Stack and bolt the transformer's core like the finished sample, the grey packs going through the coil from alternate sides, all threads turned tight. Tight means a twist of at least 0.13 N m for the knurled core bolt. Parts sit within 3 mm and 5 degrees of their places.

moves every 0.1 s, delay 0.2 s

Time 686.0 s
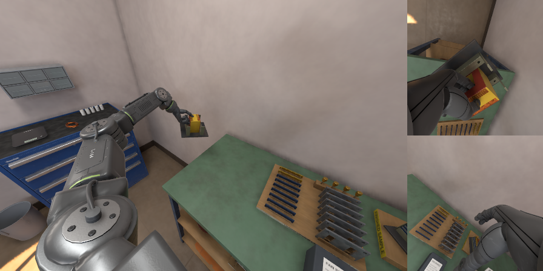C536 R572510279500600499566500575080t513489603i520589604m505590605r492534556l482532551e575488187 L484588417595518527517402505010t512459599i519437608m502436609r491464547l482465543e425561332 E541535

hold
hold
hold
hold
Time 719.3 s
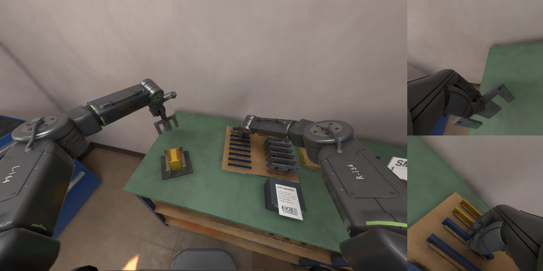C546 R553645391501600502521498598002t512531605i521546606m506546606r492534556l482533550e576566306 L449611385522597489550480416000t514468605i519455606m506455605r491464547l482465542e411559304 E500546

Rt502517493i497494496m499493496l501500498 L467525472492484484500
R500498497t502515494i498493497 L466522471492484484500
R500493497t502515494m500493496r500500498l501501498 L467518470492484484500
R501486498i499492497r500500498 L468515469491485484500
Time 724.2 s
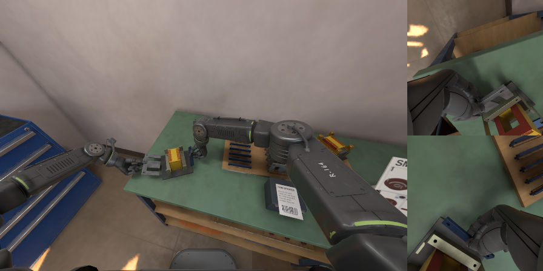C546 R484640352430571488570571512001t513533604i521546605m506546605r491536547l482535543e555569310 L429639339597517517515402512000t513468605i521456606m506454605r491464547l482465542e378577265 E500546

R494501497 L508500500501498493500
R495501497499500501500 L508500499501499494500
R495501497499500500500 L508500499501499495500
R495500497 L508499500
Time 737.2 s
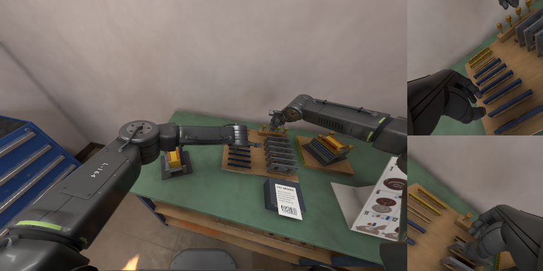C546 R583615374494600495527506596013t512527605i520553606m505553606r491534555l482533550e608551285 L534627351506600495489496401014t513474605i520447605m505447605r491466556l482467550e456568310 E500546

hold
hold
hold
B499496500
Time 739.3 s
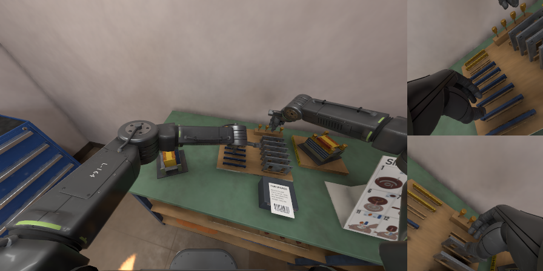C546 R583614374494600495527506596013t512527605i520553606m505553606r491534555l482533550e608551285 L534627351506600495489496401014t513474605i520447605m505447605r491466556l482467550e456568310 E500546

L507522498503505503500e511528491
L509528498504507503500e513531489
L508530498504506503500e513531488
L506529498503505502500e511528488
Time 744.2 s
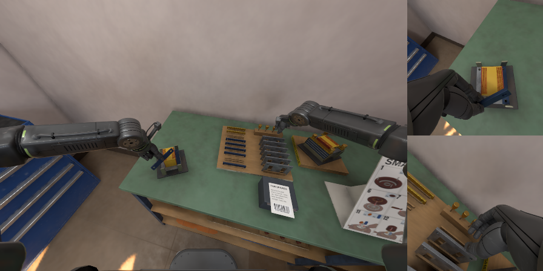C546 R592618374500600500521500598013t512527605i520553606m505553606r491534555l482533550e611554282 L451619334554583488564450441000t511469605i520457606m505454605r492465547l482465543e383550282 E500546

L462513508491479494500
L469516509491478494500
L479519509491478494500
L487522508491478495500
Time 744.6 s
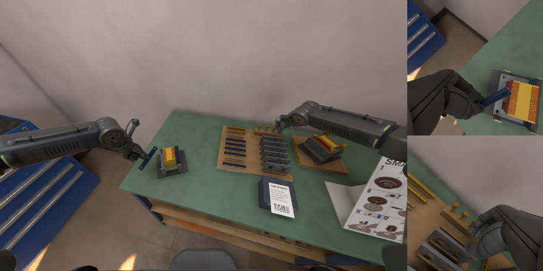C546 R592618374500600500521500598013t512527605i520553606m505553606r491534555l482533550e611554282 L435622337563577495571439464001t512469605i520457606m505454605r492464547l482465543e378553273 E500546

L497524507491479496500e509507515
L505525506492481496500e512506519
L511523504493483497500
L514521503494485498500
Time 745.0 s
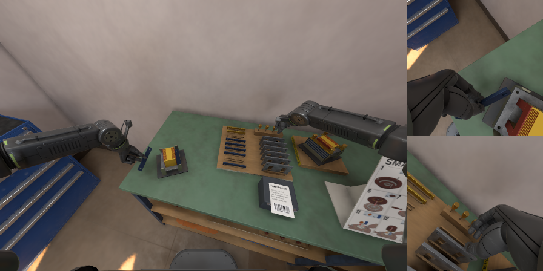C546 R592618374500600500521500598013t512527605i520553606m505553606r491534555l482533550e611554282 L430629340569573503572432490001t512469605i520457606m505454605r492464547l482465543e379556275 E500546

L513516501495489499500
L511511500497492499500
L507506499
L503502499
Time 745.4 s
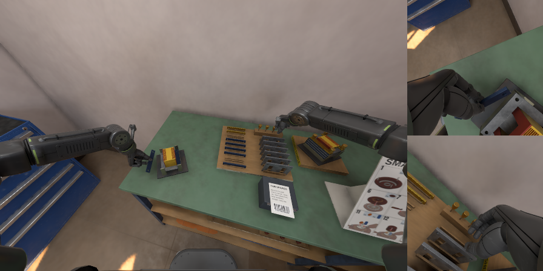C546 R592618374500600500521500598013t512527605i520553606m505553606r491534555l482533550e611554282 L434637342570571510571430508001t512469605i520457606m505454605r492464547l482465543e383558281 E500546

hold
hold
hold
hold
hold
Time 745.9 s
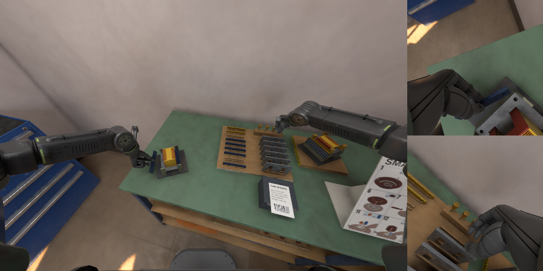C546 R592618374500600500521500598013t512527605i520553606m505553606r491534555l482533550e611554282 L436639342570571512570429512001t513469605i520457606m505454605r492464547l482465543e384559282 E500546

L501499499
R501499499
hold
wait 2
R499506499
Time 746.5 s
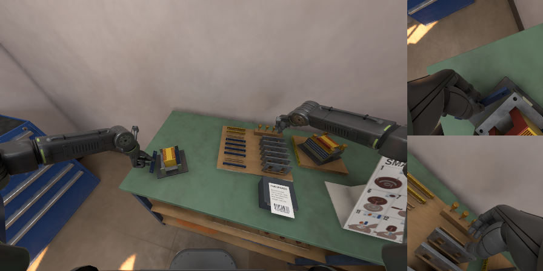C546 R592618374500600500521500598013t512527605i520553606m505553606r491534555l482533550e611554282 L436639342570571512570429512001t513469605i521457606m505454605r492464547l482465543e384559282 E500546

R499513499
R498522499501500499500 Lt506482493i498506497m499506497
R499528499
R499529499
R499527499501500500500
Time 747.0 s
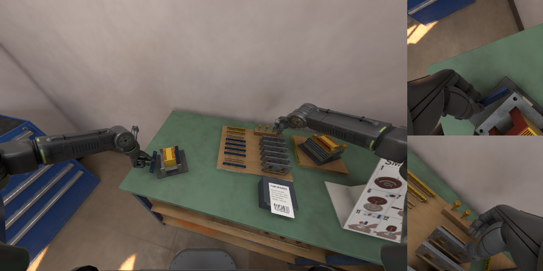C546 R592622374500600500521500598013t512527605i520553606m505553606r491534555l482533550e611555283 L436639342570571512570429512001t513468605i521457606m505454605r492464547l482465543e384559282 E500546

R499522498
R500518498
R500514498
R500511499e495502505
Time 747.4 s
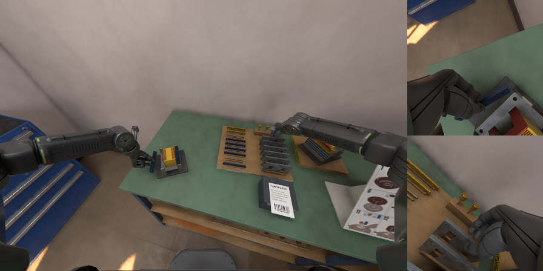C546 R591631374500600501521499598013t512527605i520553606m505553606r491534555l482533550e609559284 L436639342570571512570429512001t513469605i520457606m504454605r492464547l482465543e384559282 E500546

R499507499
hold
hold
hold
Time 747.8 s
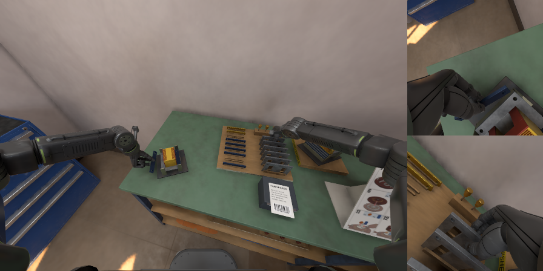C546 R591636374500600501520499598013t512527605i520553606m505553606r491534555l482533550e608561285 L436639342570571512570429512001t513469605i520457606m504454605r492464547l482465543e384559282 E500546

Rt500503500i500496500m500497500 L494499499499498499500
Rt500506500i500494500m500494500 L487498500497497498500
Ri500494500 L482499500496495496500
Rt500505500i500494500m500494500 L483499500495494494500
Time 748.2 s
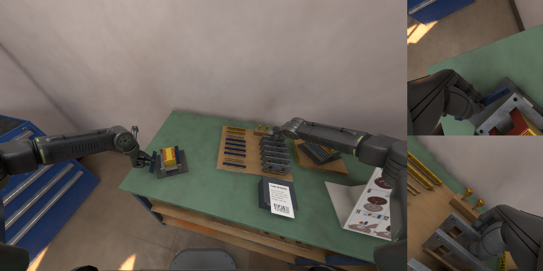C546 R591636374500600501521499598012t512527605i520552606m505552606r491534555l482533550e608561285 L436639342570571512570429512001t513469605i520457606m504454605r492464547l482465543e384559282 E500546

Rt500502500i500494500m500494500 L494501499495493493500
Rt501505499i500497499m500498499 L506501499495493493500
Rt501513495i499495497m500496497r500500499l501500498 L514502499496494494500
Rt502520492i498493496m500494495r500500497 L515501499497496496500t504481493i498506497m500505498
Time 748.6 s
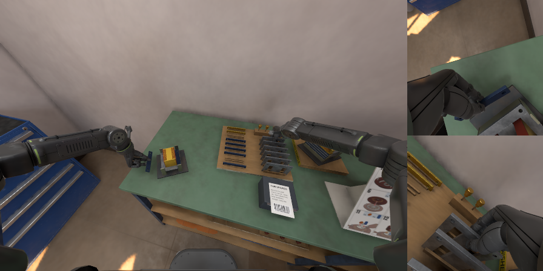C546 R591636375501600501521498598002t512530605i520545606m505545607r491534555l482533550e608561285 L431639343574566513563426522001t513469605i520457606m504454605r492464547l482465543e383560280 E500546

Rt502520491i498491496m500492495 L510500499498498497500
R500498498t502518492i497490496m499491495l501500498
R500493498r500500498
R500486499r500500498l501500498
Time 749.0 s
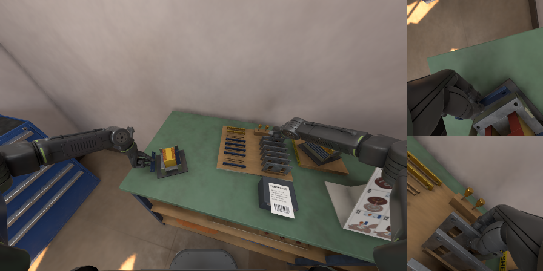C546 R591636374500600501521499598000t513533604i521546606m506546605r492534553l482533548e608561285 L435639343576563514558424527001t513468605i520457606m505453605r492464547l482465543e384561282 E500546

R500476499i498489496r500500498l500500498
R499467499
R499457498r500500498l500500498
R498450498
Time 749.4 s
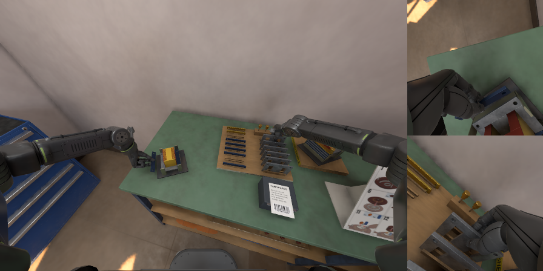C546 R591633374500600501521499598000t512533604i519546606m505546605r492534551l483533546e609559284 L435639343576563514558423528001t513468605i520457606m505453605r492464547l482465543e384561282 E500546

R492449498497502503500
R485453499494505506500r500501498l500501499
R474464499490508509500e489484512
R466476499488510511500e483487519
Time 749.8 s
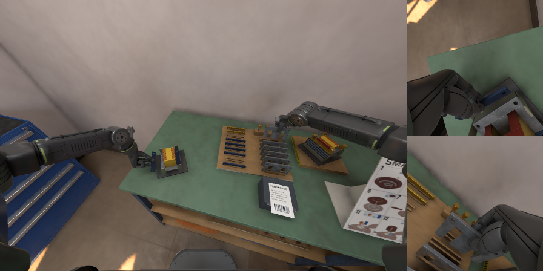C546 R590616374499600500522500598000t512533604i520546606m505546605r492534549l482533544e611554282 L435639343576563514558423527001t513468605i520457606m505453605r492464547l482465543e384561282 E500546

R461486498486511513500e480492522
R459492497486512514500e479496522 L500499499
R457497495486512514500e478498522
R456500494486513514500
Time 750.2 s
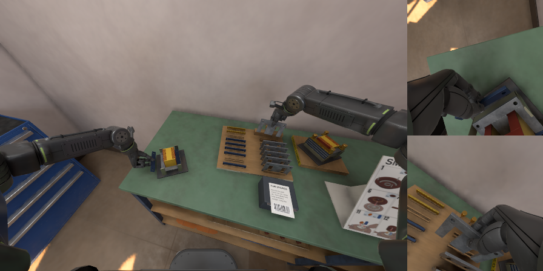C546 R581609374487599489530514594000t512533604i520546606m505546605r492534548l482534543e607549286 L435639343576563514558423527001t513468605i520456606m505453605r492464547l482465543e384561282 E500546

R455504493486513514500
R454507492485513515500
R453510491486512514500
R452513490486512514500
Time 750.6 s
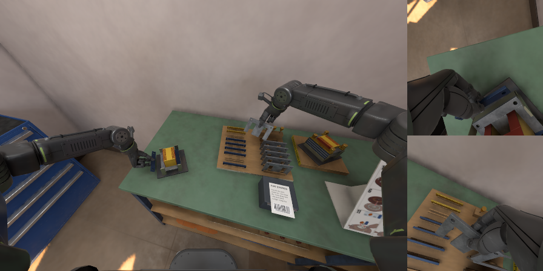C546 R563609372466591475541538583000t512533604i520546606m505546605r492535548l482534543e601549293 L436639343576563514558423527001t513468605i520456606m505453605r492464547l482465543e384561282 E500546

R452515489486512514500
R452518488486512515500e480515513
R452519488486513515500e479515513
R453521487486513515500
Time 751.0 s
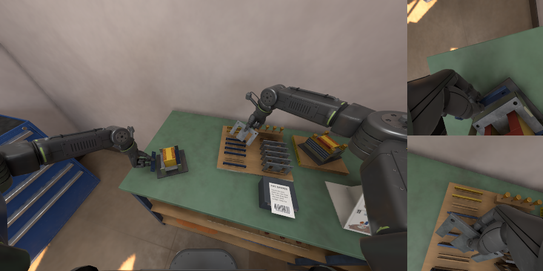C546 R549612369450581468543555571000t512533604i520546606m505546605r492535548l482534543e594553298 L436639343576563514558423527001t513468605i520456606m505453605r492464547l482465543e384561281 E500546

R453522487486513515500
R454523487487512515500
R455522487487512515500
R455522487487512515500
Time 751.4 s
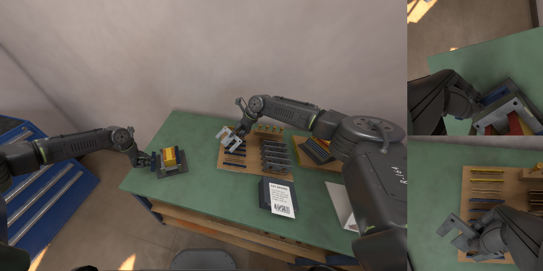C546 R530620365430562465541575552000t512533604i520546606m505546605r492535548l482534543e588558302 L436639343576563514558423527001t513468605i520456606m505453605r492464547l482465543e384561281 E500546

R456522487486512515500
R457522487486513515500 Li498507497m500507497
R458521487487513515500e480526503
R459520487487513515500e480525502
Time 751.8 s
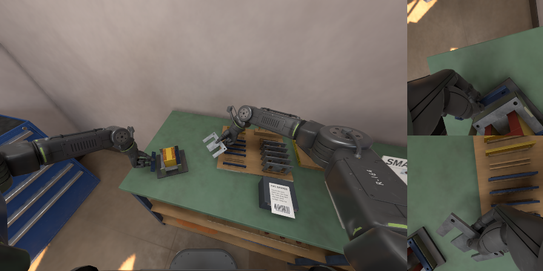C546 R514628361416543467533589533000t512533604i520546606m505546605r492535548l482534543e582567304 L436639343576563514558423527001t513468605i520456606m505453605r492464547l482465543e384561282 E500546

R461518488487512514500
R465516489488511514500
R469513491490510512500
R475511492492508510500
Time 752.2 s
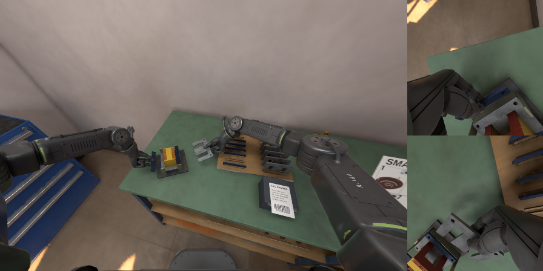C546 R501634358407526474522596517000t512533604i520546606m505546605r492535548l482534543e576576304 L436639343576563514558423527001t513468605i520456606m505453606r492464547l482465543e384561282 E500546

R482508494494506508500
R488505495495504506500
R494502496
hold
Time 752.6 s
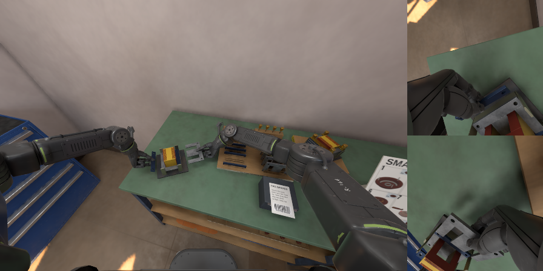C546 R490638356402510482510599504000t512533604i520546606m505546605r492535548l482534543e571583303 L436639343576563514558423527001t513468605i520456606m505453606r492464547l482465543e384561282 E500546

R500499498500501500500
hold
hold
Rt503517493i498488495m500491496r500501499l500501499
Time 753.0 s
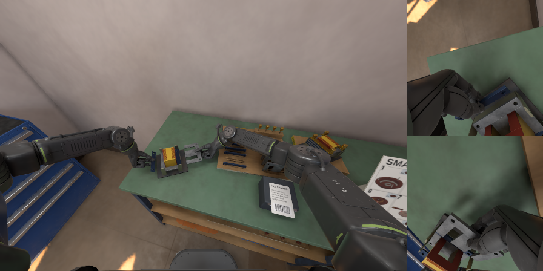C546 R489638355402508483508600502000t512533604i520546606m505546605r492535548l482534543e570585302 L436639343576563514558423527001t513468605i520456606m505453606r492464547l482465543e384561282 E500546

hold
hold
R502498498
L502499498
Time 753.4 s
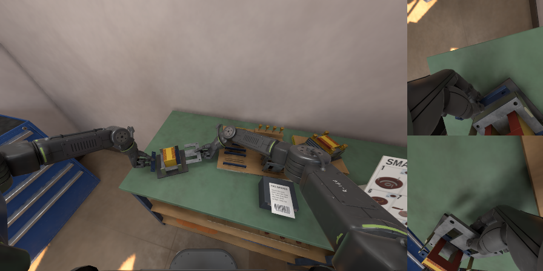C546 R489638355402508483508600502000t513533604i522545606m506547606r492535547l482535543e571585302 L436639343576563514558423527001t513468605i520456606m505453606r492464547l482465543e384561282 E500546

hold
hold
hold
hold
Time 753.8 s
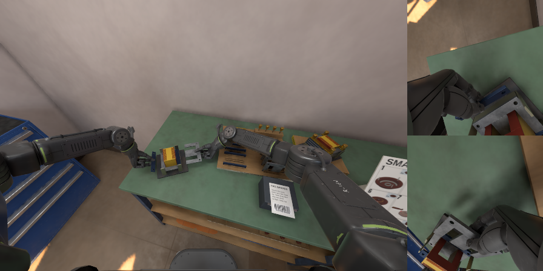C546 R489638355402509483508600502000t513533604i522545606m506547606r492535547l482535543e571584302 L436639343576563514558423527001t513468605i520456606m505453606r492464547l482465543e384561282 E500546

R500499499499500500500 L502499499
R498500498498500500500 L504499500500501501500
R496501498497500499500t504517493r499501500 L506500500
R495501497496500499500 L507500501500501501500
R494501497496500499500 L507501500500501501500
R494501497496500499500 L507500500
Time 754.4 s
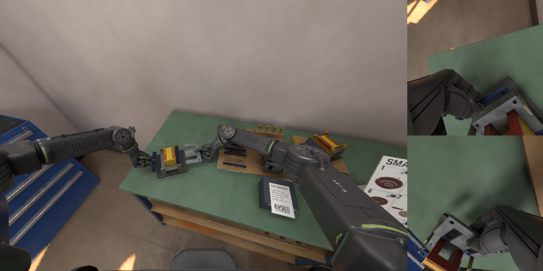C546 R489639355402509483509600500000t513533604i522545606m506547606r492536547l482535543e570585303 L437639343576563513559424527001t513468605i520456606m505453606r492464547l482465543e385561282 E500546

R495501497496500498500 L508500500500501501500
R495501497496499498500 L508500500
R495501497 L507500501500501501500
R495500497498500500500 L506500501500501500500
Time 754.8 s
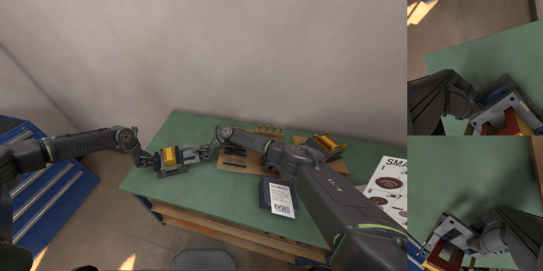C546 R486640355402509483510599495000t513533604i522545606m506547606r491536547l482535542e567585303 L439640343576564512560424527001t513468605i520456606m505453606r492464547l482465543e386561284 E500546

R495500497 L506500501
R496499497 L506500500
R497499496500500500500t504518493i495488494 L505499500e505498506
R498499496 L504499501
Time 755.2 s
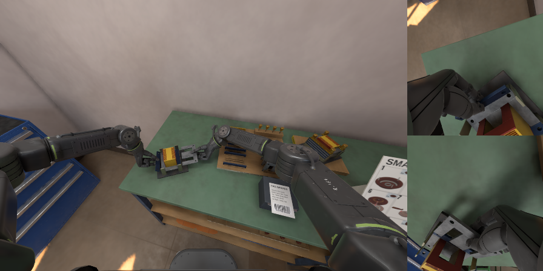C546 R484640354402510482512599492000t513533604i522545606m506547606r491536547l482535542e564585304 L441640344576564511560425526001t513468605i520456606m505453606r492464547l482465543e387562285 E500546

R498499496 L504499501
R497499497500499500500i498489495 L505499501500499500500
R496499498500498500500 L506499500500498500500
R495499499500497500500 L506500500500497500500
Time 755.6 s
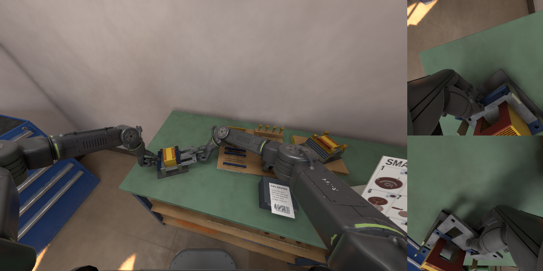C546 R483641354402510482512599492000t513532605i519545605m506546605r491536547l482535542e564585304 L442640345576564511560424526001t513468605i520456606m505453606r492464547l482465543e388561287 E500546

R495500499500497500500 L507500500500497500500
R495500499500497500500 L506500500500496500500
R495500499500497500500 L506500499501496500500t506482493i498507497m499508496
R495500499500497501500 L506500499501495501500
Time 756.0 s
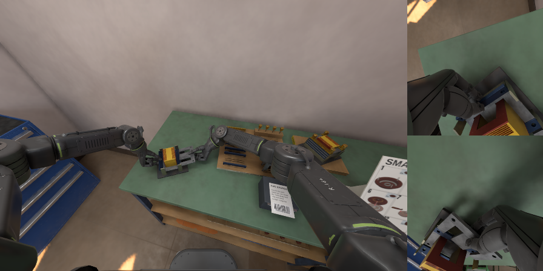C546 R482641354403510479512599492000t514533605i520546605m506546605r491536547l482535542e561585304 L444641345575564513559424528001t513468605i520456606m505453606r492464547l482465543e389561287 E500546

R495500499500497501500 L505500499
R494500499500497500500 L504500499500498500500
R494499499501497500500
R493499498
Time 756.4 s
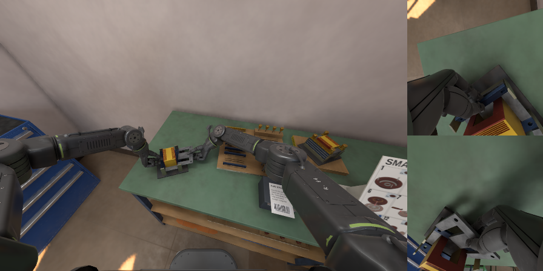C546 R480641354403510476512599492000t513533605i520545605m506546605r491536547l482535542e556586305 L446641345574565518558425530000t513468605i520456606m504454605r492464547l482465543e389561288 E500546

R501499498500500500500 L500499499
R501499498
hold
hold
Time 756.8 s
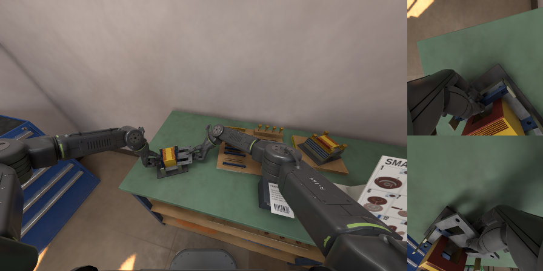C546 R479642354404510474512599493000t513532605i520545605m506546605r491536547l482535542e553586305 L446641345574564518558424531000t513468605i520456606m504454605r492464547l482465543e389562288 E500546

Lt504482493m500507496
R500498498
R500498498500499500500
R503498499
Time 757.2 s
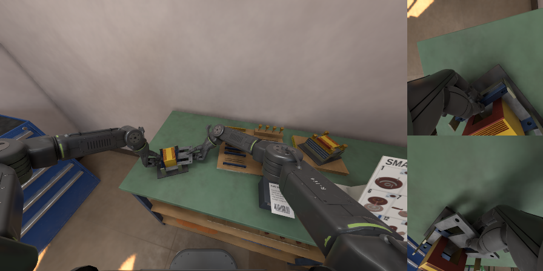C546 R479642354404510474513599492000t513532605i520545605m506546605r491536547l482535543e555586305 L446641345575564518558424531000t513468605i520456606m505454605r492464547l482465543e389562288 E500546

R506498500
R509498501
R511498501
R512498501t502518493i498489496
